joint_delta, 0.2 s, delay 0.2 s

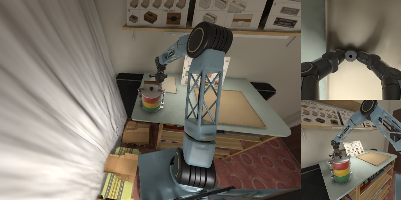R joints 19 37 22 95 -17 51 21, 763 -35 28, 0 0 -100, 98 -19 0, 20, tips 0 -23 176, 30 121 160, 0 20 178, -30 123 158. Torso joints 472. Base. Camera 18 189 697, 66 -12 -74, -18 -98 0

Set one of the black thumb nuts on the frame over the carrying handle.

R500485505501506513495483t500511496i500489508m500482494r500487510 B500500500
